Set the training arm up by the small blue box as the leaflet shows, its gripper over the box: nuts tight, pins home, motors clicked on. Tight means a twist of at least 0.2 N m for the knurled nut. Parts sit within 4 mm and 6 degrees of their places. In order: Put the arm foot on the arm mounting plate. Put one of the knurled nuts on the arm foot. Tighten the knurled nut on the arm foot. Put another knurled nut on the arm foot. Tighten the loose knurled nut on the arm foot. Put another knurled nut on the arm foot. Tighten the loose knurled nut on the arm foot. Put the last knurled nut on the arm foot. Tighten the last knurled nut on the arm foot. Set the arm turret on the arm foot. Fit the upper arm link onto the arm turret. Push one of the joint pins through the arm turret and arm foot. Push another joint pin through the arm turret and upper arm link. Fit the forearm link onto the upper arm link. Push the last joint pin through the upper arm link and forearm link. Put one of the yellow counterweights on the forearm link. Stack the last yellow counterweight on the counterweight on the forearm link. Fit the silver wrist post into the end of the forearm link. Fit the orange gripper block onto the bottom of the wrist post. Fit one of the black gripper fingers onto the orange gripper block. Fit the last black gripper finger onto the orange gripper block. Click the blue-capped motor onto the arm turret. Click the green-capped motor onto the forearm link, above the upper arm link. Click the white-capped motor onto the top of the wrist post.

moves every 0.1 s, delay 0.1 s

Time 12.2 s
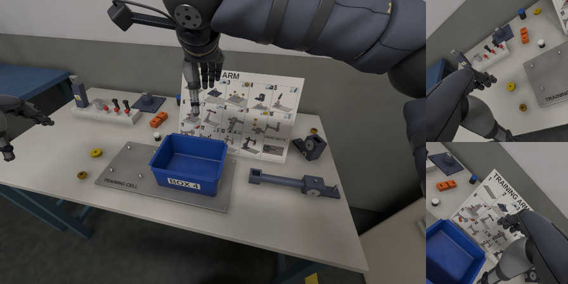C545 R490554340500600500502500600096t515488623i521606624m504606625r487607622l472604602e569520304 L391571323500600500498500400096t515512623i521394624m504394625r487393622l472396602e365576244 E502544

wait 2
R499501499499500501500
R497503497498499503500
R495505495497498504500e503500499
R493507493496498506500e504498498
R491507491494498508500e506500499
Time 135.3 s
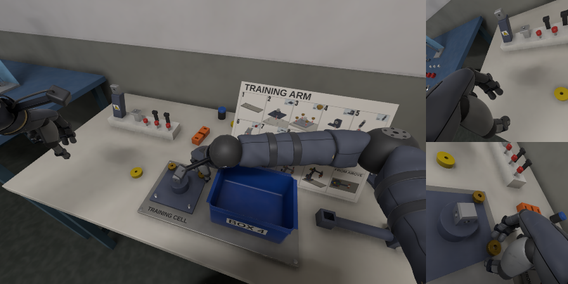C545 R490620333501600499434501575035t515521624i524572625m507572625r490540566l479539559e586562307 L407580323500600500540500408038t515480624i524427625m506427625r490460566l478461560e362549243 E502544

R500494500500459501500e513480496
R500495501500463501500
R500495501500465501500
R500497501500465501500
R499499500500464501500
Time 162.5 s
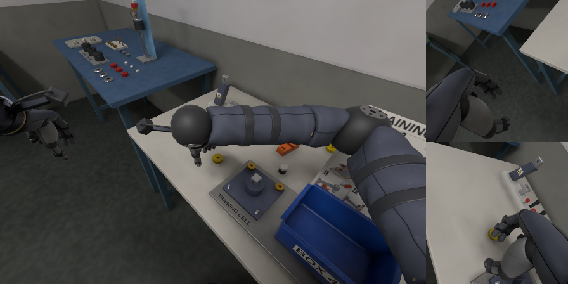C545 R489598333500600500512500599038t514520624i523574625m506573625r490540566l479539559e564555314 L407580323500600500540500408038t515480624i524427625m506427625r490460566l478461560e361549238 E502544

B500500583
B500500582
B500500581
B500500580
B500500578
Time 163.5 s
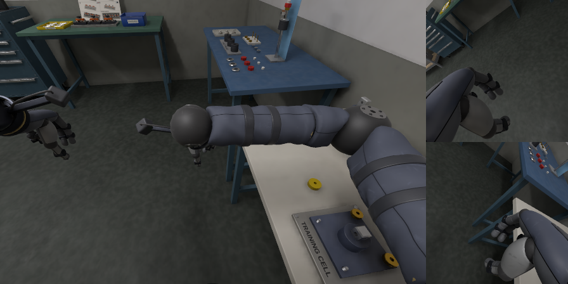C545 R489598333500600500512500599038t514520624i523574625m506573625r490540566l479539559e565555313 L407580323500600500540500408038t515480624i524427625m506427625r490460566l478461560e361549240 E502544

B500500549
R501500500 L501500500 B500500543
B500500536
B500500529
R501500500 B500500522
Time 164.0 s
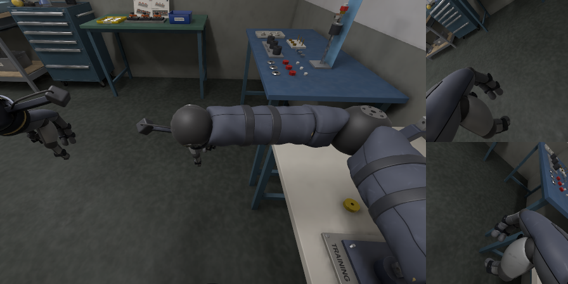C545 R490598333500600500512500599038t514520624i523574625m506573625r490540566l479539559e567555312 L407580323500600500540500408038t515480624i524427625m506427625r490460566l478461560e362549243 E502544

L501500501 B500500515
R502500500 L502500501 B500500507
B494500501
L501499500 B480500499
B465500500
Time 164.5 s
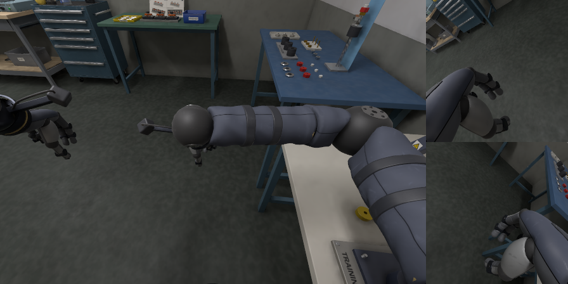C545 R490599333500600500512500599038t514520624i523574625m506573625r490540566l479539559e568555309 L407581323500600500540500408038t515480624i524427625m506427625r490460566l478461560e362549240 E502544

B457500500
B458500500
B468500500
R500502504 B484500500
B497500496
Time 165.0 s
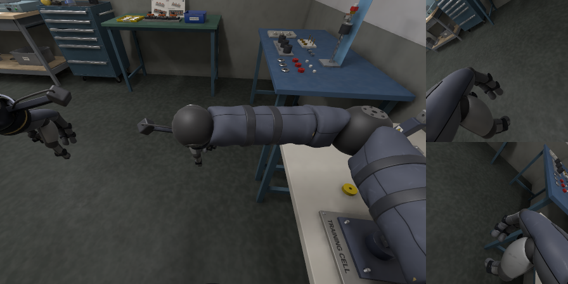C544 R490598334500600501512499599038t514520624i523574625m506573625r490540566l479539559e568556313 L407580324500600501540501408038t515480624i524427625m506427625r490460566l478461560e362549244 E502544

B501500488
B501500477
L502499499 B500500466
R502499499 B500500456
B500500448
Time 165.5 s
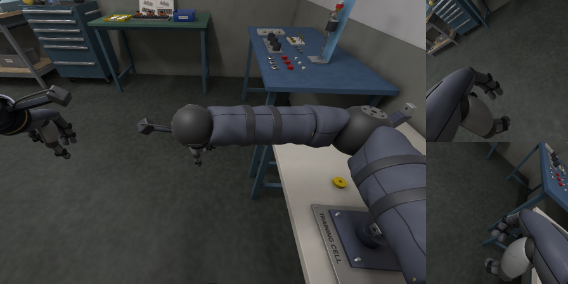C545 R490598333500600500512500599038t514520624i523574625m506573625r490540566l479539559e570556311 L408580324500600500540500408038t515480624i524427625m506427625r490460566l478461560e363549246 E502544

B500500441
R501500500 B500500435
L501499500 B500500429
B500500425
B500500422
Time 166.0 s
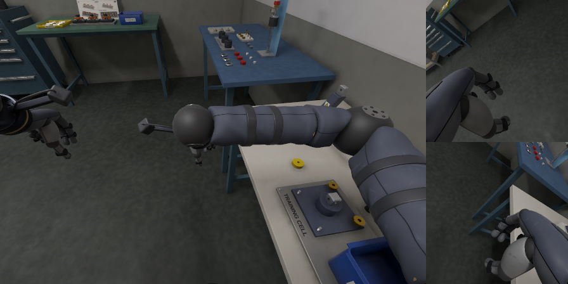C545 R490598334500600500512500599038t514520624i523574625m506573625r490540566l479539559e571556310 L408580324500600500540500408038t515480624i524427625m506427625r490460566l478461560e363549248 E502544

B500500421
R501500499500501500500 B500500421
B500500423
B500500425
B500500430
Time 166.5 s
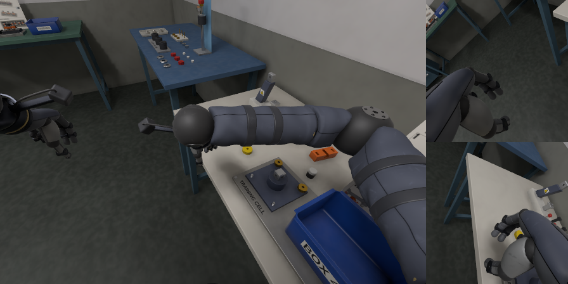C545 R490598333500600500513500599038t514520624i523574625m506573625r490540566l479539559e571556310 L408580324500600500540500408038t515480624i524427625m506427625r490460566l478461560e363549248 E502544

R499500500 B500500435
L500500499 B500500442
B500500450
B500500459
L499500499 B500500468
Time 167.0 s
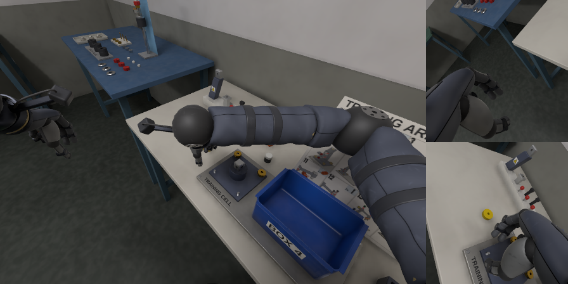C545 R490598333500600500513500599038t514520624i523574625m506573625r490540566l479539559e569556311 L408580324500600500540500408038t515480624i524427625m506427625r490460566l478461560e362549246 E502544

R499499499e501495501 B500500478
R499499499500499500500 B500500489
R499499500 L499499499
hold
R499500500
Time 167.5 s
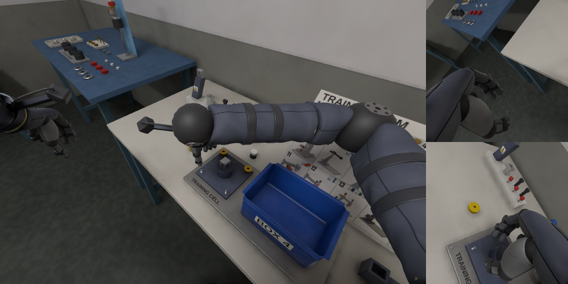C545 R490597333500600500512500599038t514520624i523574625m506573625r490540566l479539559e568554312 L407580324500600500540500408038t515480624i524427625m506427625r490460566l478461560e362549243 E502544

hold
hold
hold
R506489502500499500500t501496501i500504500m500505500e507482498
R513477504500498500500e516471496
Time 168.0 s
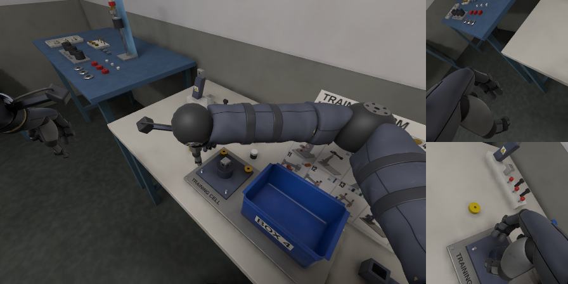C545 R491595334500600500511500599039t515520624i523574625m506574626r490540566l479539559e569550312 L407579323500600500540500408038t515480624i524427625m506427625r490460566l478461560e362549243 E502544

R521465505500497500500
R527457507500497500500t500498500
R534455508500496500500
R539454508500495500500
R543456506500495500500
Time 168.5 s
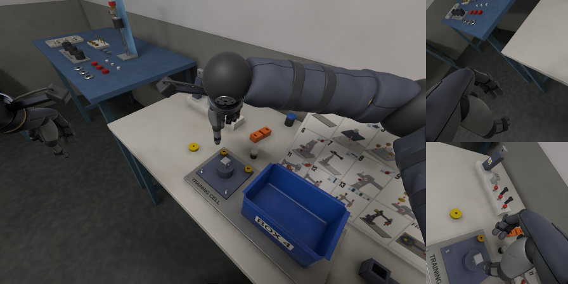C545 R507573338500600500504500600047t515516625i523578625m506578626r490540566l479539559e585539306 L407580323500600500540500408038t515480624i524427625m506427625r490460566l478461560e362549243 E502544

R547458505500495500500e540487478
R550462505499495500500e540489475
R552466504499495500500e539493473
R554471503500495500500e538498471
R556474503500494500500
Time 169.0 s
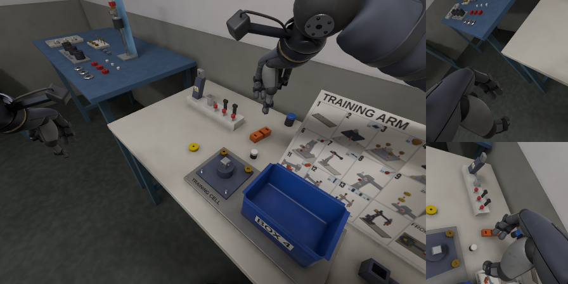C545 R537552341500600500493500600047t515516625i523578625m506578626r490540566l479539559e607535292 L407580324500600500540500408038t515480624i524427625m506427625r490460566l478461560e362549243 E502544

R558477502500494500500
R559481500500494499500
R560486499500494499500
R561489499500494500500
R562492498500494500500e523509467
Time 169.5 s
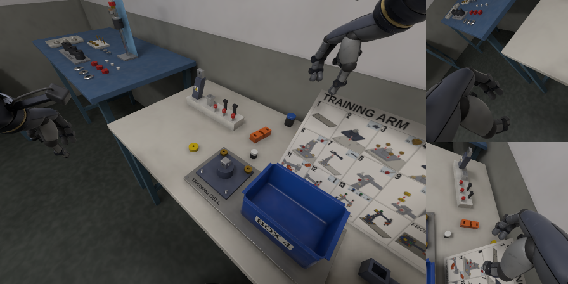C545 R570543341500600500482500598047t515516625i523578625m506578626r490540566l479539559e624539275 L407580324500600500540500408038t515480624i524427625m506427625r490460566l478461560e362549243 E502544

R562496497500494500500e520509468
R562500497500494500500e517510470
R562504496500493499500e514512473
R561508495500493499500
R561512494500494500500
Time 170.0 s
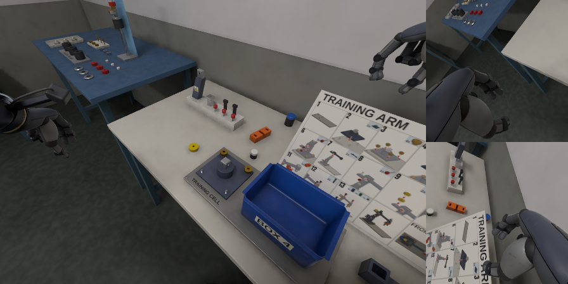C545 R601544340500600500471500596047t515516625i523578625m506578626r490540566l479539559e633545260 L407580324500600500540500408038t515480624i524427625m506427625r490460566l478461560e362549243 E502544

R560516493500494500500
R558520493500494499500
R556524492500493499500
R554528491500493500500
R552532491500494500500
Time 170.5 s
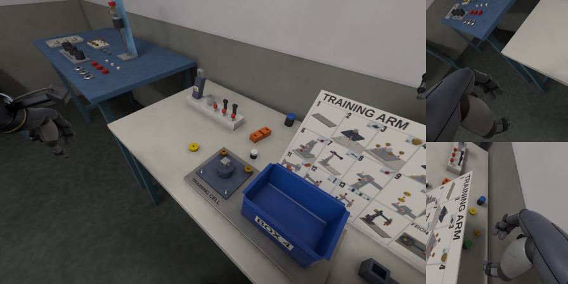C545 R633556336500600500459500591047t515516625i523578625m506578626r490540566l479539559e637550249 L407580324500600500540500408038t515480624i524427625m506427625r490460566l478461560e362549243 E502544

R549536490500494499500
R545541489500494499500
R541545489500494500500
R537548489500494500500
R532551488500495499500
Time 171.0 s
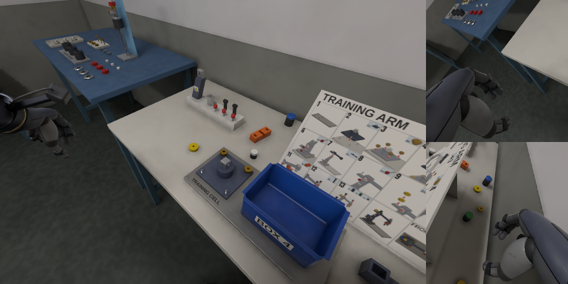C545 R657580330499600500449500586047t515516625i523578625m506578626r490540566l479539559e638554245 L407580324500600500540500408038t515480624i524427625m506427625r490460566l478461560e362549243 E502544

R526554487500495499500
R521555487500495500500
R516552489500496500500
R510546491501497499500
R506534493500498499500e500504499
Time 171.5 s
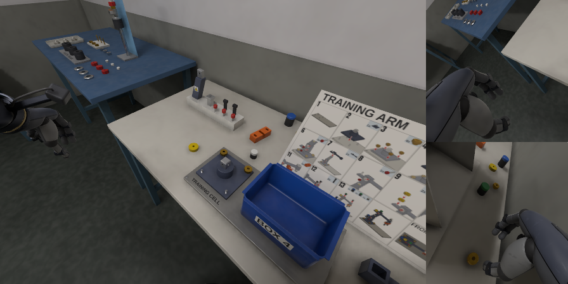C545 R667608324500600500442500582047t515516625i523578625m506578626r490540566l479539559e637558244 L407580323500600500540500408038t515480624i524427625m506427625r490460566l478461560e362549243 E502544

R503522494500498500500e500501501
R501510498
R500503500
hold
hold
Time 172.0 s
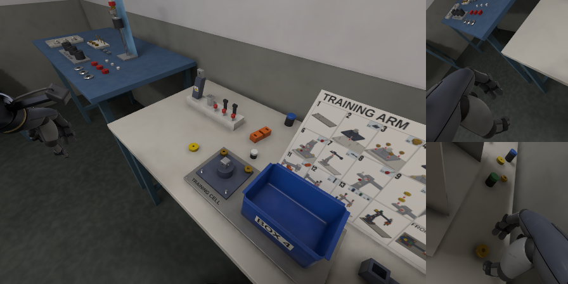C545 R668614323500600500441500580047t515516625i523578625m506578626r490540566l479539559e637559244 L407579324500600500540500408038t515480624i524427625m506427625r490460566l478461560e362549243 E502544

R499508500
R499516501
R499521501
R499521501
R500517500
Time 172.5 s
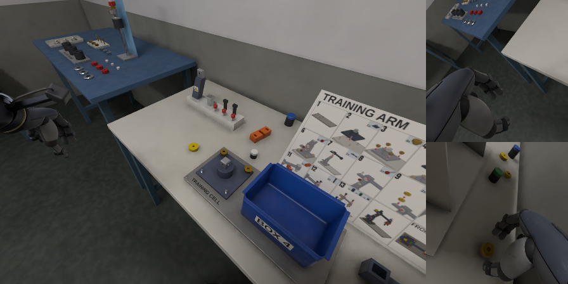C545 R668623323500600500441500580047t515516625i523578625m506578626r490540566l479539559e637561246 L407579324500600500540500408038t515480624i524427625m506427625r490460566l478461560e362549243 E502544

R500511500
R500506500
hold
hold
Rt500505500i500496500m500495500
Rt500506500
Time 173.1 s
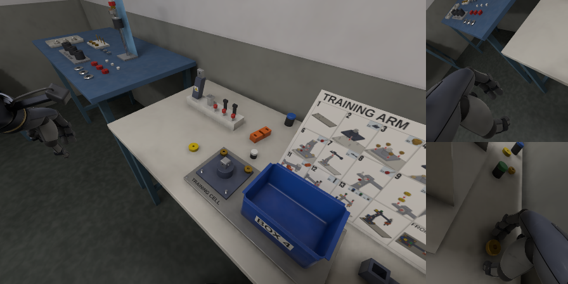C545 R668626323500600500441500580047t515516625i523578625m506578626r490540566l479539559e637562247 L407579324500600500540500408038t515480624i524427625m506427625r490460566l478461560e362549243 E502544

Ri500495500m500495500
Rt500505500i500496500m500495500
Rt500505500i500496500m500495500
Ri500496500m500495500
Rt500505500i500496500m500495500
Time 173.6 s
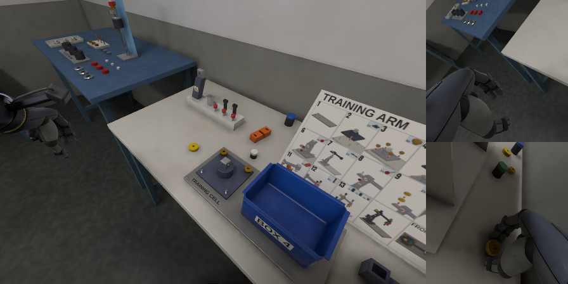C545 R668626323500600500441500580031t515524625i523570625m506569626r490540566l479539559e637562247 L407579324500600500540500408038t515480624i524427625m506427625r490460566l478461560e362549243 E502544

Rt500505500i500496500m500495500
Rt500505500i500496500m500495500
Rt500502500i500496500m500494500
Rt500500499i500498500m500499499
Rt500508498i500498499m500497498
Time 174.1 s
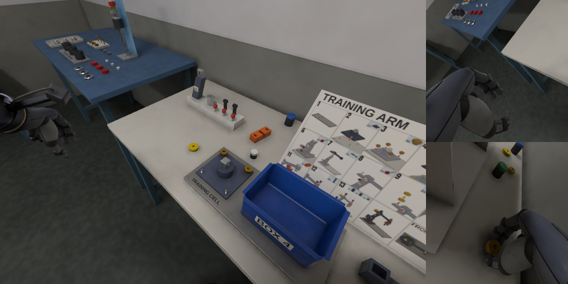C545 R668626323500600500441500581022t515527625i524565625m506563626r490540566l479539559e637562247 L407579324500600500540500408038t515480624i524427625m506427625r490460566l478461560e362549243 E502544

Rt501516496i499496499m500495497r500500497l500500498
Rt502520494i499493498m500492497l501500497
Rr500500497
Rt501517495i499491498m500491497r500500497l501501498
Rt501516495i499491497r500500497l501500498
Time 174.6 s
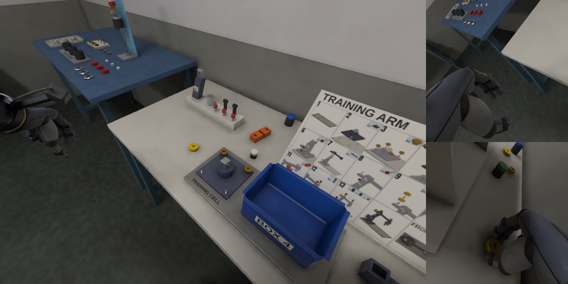C545 R668626323500600500441500581019t516531624i524566625m506564625r490540562l479540556e637562247 L407579324500600500540500408038t515480624i524427625m506427625r490460566l478461560e362549243 E502544

Rl500500498
Rr500500497l500500498
R500497500
R499487501r500501497l500501498
R498474502
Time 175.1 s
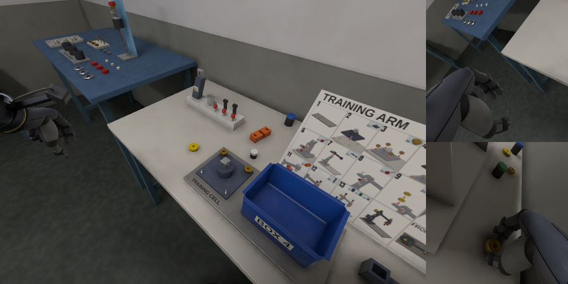C545 R668623323500600500441500581019t515530624i524566625m506563625r491540559l479540553e637562246 L407579324500600500540500408038t515480624i524427625m506427625r490460566l478461560e362549243 E502544

R496460505
R494450508r499501499l500501498
R490444510
R486441510
R482441511r500501499
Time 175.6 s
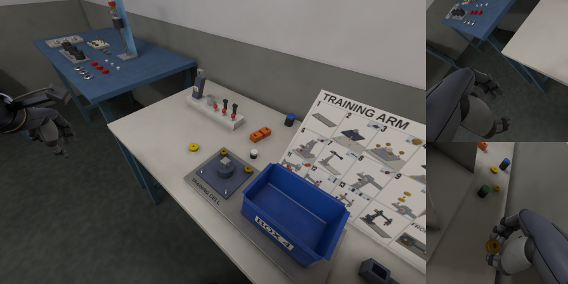C545 R663596328500600500441500581019t515530624i524566625m506563625r490542557l478542551e637556246 L407579324500600500540500408038t515480624i524427625m506427625r490460566l478461560e362549243 E502544

R478443511
R474445512e498487510 Le501500500
R470446512
R465449511
R461453510
